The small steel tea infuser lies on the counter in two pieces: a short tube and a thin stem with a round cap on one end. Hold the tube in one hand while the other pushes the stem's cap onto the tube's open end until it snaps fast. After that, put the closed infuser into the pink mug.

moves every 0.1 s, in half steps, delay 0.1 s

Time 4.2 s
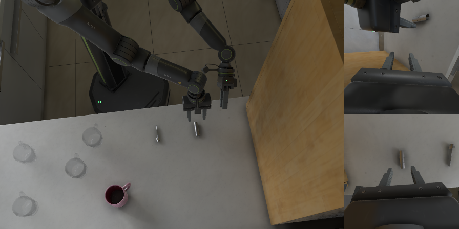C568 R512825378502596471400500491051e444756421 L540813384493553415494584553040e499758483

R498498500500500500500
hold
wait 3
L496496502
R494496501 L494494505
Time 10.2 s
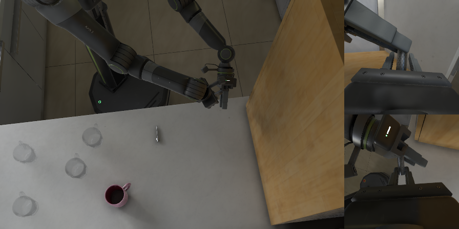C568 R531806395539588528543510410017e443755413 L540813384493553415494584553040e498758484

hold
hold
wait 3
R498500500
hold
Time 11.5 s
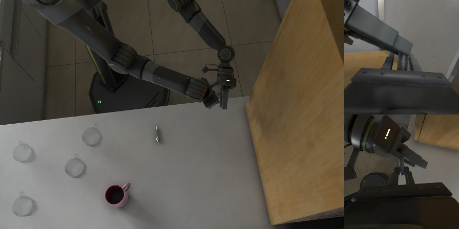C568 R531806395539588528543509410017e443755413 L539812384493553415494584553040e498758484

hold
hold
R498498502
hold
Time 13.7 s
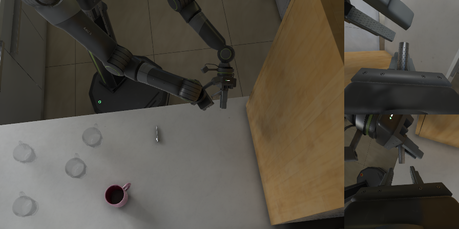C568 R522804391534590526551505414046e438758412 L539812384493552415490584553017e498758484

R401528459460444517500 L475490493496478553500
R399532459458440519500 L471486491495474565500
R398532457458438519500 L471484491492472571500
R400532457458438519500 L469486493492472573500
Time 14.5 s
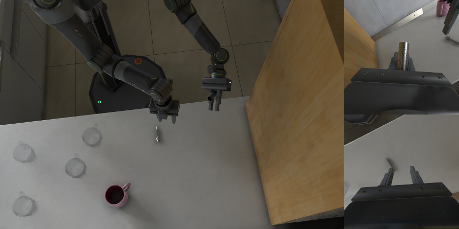C568 R479817372505598481599493488046e417770425 L528808380486533407411536527017e494760484

R459534477481472508500 L479490494494478555500
R478528486489486505500 L488492497497484541500
R491520495 L492494499499490524500
R500508500498498500500 L496496500499496510500
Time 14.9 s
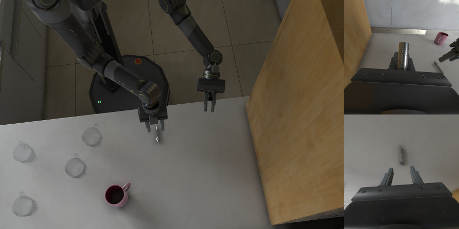C568 R469824366503594466599501511046e409772429 L524806378490524403401496509017e489762484

L496496502
L498496504500500500500
R498498502
hold
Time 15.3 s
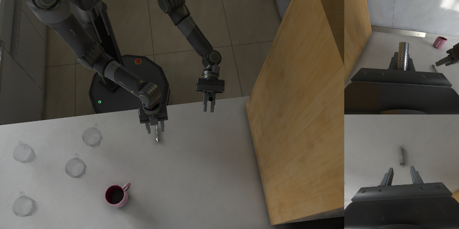C568 R469826366503594466599501512046e409772429 L524806378491523403401491507017e488762484

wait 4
R500500502
hold
R500498502
hold
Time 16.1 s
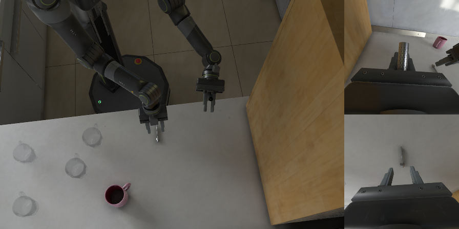C568 R469826366503594466599501512046e409772429 L524806378491523403401491507017e488762484

hold
R500508500500502498478
R500522498
R502538496500502500500
R501548494500502500500
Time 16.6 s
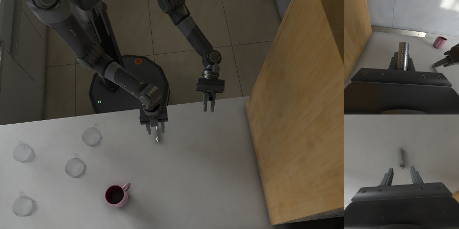C568 R470829365504594466599500511046e409772428 L524806378491523403401491507017e488762484

R502540496
R500526498502502498500
R500512500
R500504502500500500500
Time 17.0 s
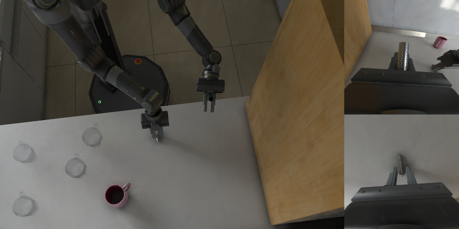C568 R470838364503594467600500509024e410772425 L524806378491523403401491507017e488762484

R500500502
hold
L500498502
hold
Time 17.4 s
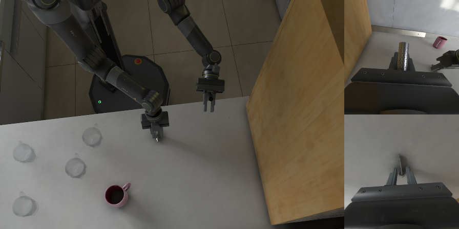C568 R470838364503594466600500509024e410772425 L524806378490523403401491508017e488762484

hold
R498498502500500500476
hold
hold
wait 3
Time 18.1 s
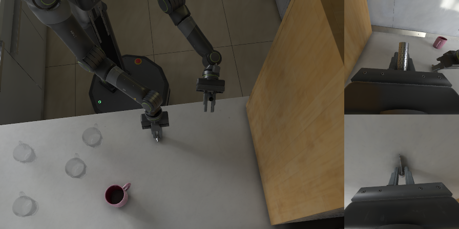C568 R470838364503594467600500509009e410772425 L524806378491523403401491508017e489762484

hold
hold
R500490502
R502480502502502500500
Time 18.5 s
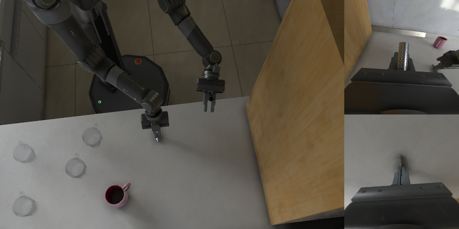C568 R470838364503594467600500509002e410772425 L524806378491523403401491507017e489762484

R511468505512510497500
R523458507523522493500
R540450512539534491500
R552444516553542490500
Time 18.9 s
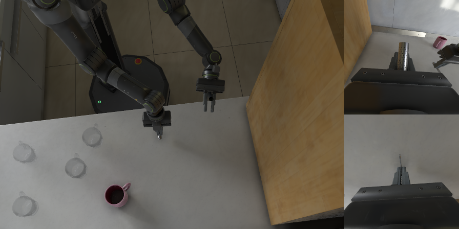C568 R474830365504598479600496497002e412771421 L524806378491523403401491507017e489762484

R561442519563548487500
R565440521567552484500
R567438521567554484500
R569436522567556486500
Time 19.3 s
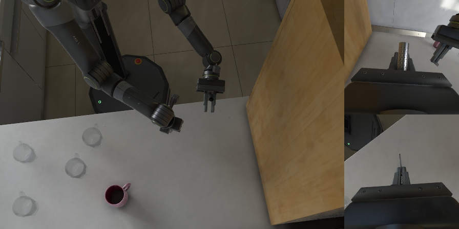C568 R488818369514597522591496459002e420764402 L524806378491523403401491507017e489762484

R571432522569556486500
R573430520569556484500
R573430520567556484500
R573430520567556484500
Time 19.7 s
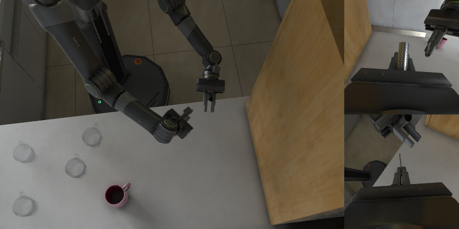C568 R504804373540573556567518428002e425756389 L524806378491523403401491507017e489762484

R573430518567556484500
R570432514565554485500
R564442515559550487500
R554452516551542488500
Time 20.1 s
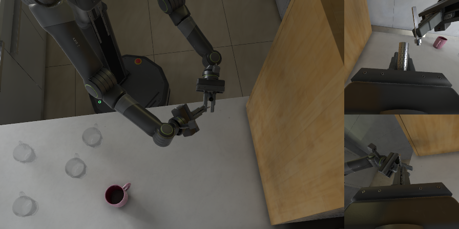C568 R520789376571537560539550423002e425755389 L524806378491523403401491507017e489762484

R538470518537530492500
R522488518522518496500
R508498515510508497500
R499504510
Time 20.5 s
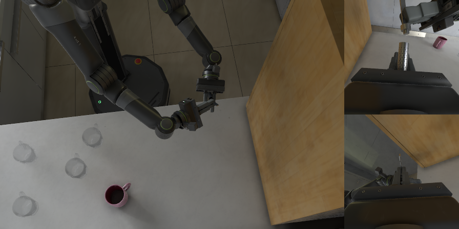C568 R528784379583519552528567431002e424759395 L524806378491523403401491507017e489762484

R499502508
R499500506
hold
hold
hold
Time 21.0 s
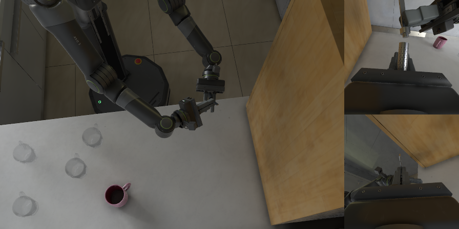C568 R527785380584519552528567431002e424759396 L524806378491523403401491507017e489762484

hold
hold
R498498504
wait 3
R499504506502502498500
R497512508502504498500
R497510508
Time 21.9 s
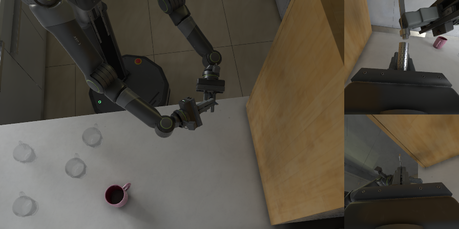C568 R527786381584517551528567432002e424760396 L524806378491523403401491507017e489762484

R499504508
R501500506
R503500506
hold
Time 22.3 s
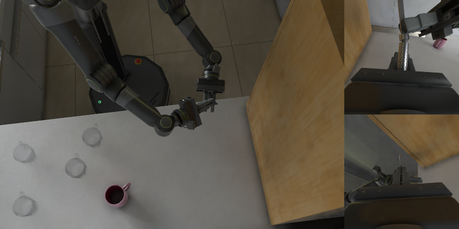C568 R528787382585517550527567431002e424760398 L524806378491523403401491507017e489762484

R503498506500500498500
R500498504503508492500
R496500504506516485500
R490500503508518481500
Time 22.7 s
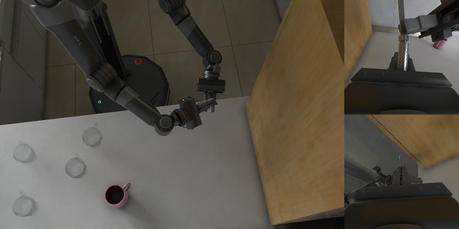C568 R528788382587513547527567431002e424761398 L524806378491523403401490507017e489762484

R491500505506518481500
R493504509505510489500
R497508512
R500512514500500500500
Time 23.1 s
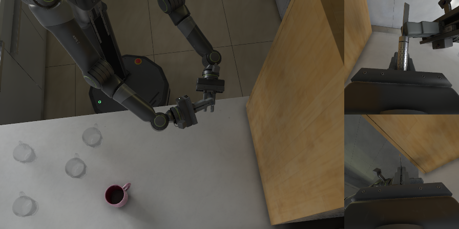C568 R526788382592501538527567431002e420764404 L524806378491523403401491507017e488762484

R498514516
R496516519
R497518523
R497520525
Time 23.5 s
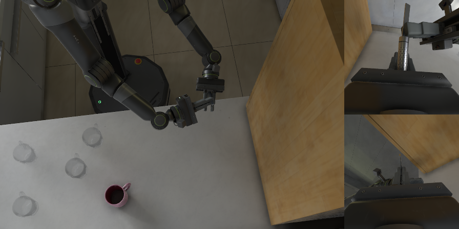C568 R527790384593500537527567431002e420765405 L524808380491523403401490507017e488762485

R497522525
R499520522
R498514516
hold
